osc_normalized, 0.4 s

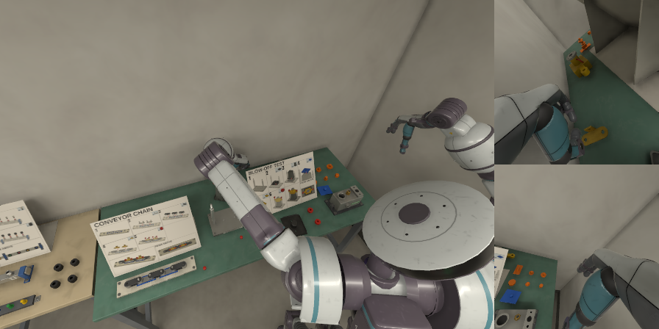R 667 -276 1340, 0 0 -100, 100 0 0, 119, tips 21 -14 152, 30 130 154, 6 130 155. L 815 470 905, 11 12 -99, -54 84 4, 5, tips 24 -40 133, 27 -77 135, 9 -54 93. Base. Camera -167 371 2012, 68 3 -73, 6 -100 1

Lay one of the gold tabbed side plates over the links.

[0.000, 0.000, 0.000, 0.000, 0.000, 0.000, -1.00, 0.000, 0.000, 0.000, 0.000, 0.000, 0.000, 0.000, 0.000, 0.000, -0.033, -0.016, -0.053, 0.012, -0.006, 0.000, 0.91, 0.000, 0.000, 0.000, 0.000, 0.000, 0.000, 0.000, 0.000, 0.000, 0.000, 0.000, 0.000]
